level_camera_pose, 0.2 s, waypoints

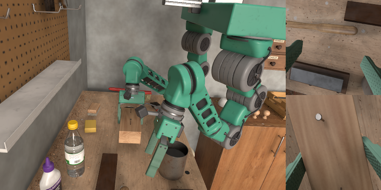R -14 493 773, 2 95 -30, -100 1 -4, 90. L 56 395 433, -28 94 -20, 2 21 98, 104. Base. Camera 591, 4 42 91, 100 -9 0
R497623443502595470400501496090 L514599358472594480502521598104 B500500500

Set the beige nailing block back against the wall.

R494621444502595469400500496080
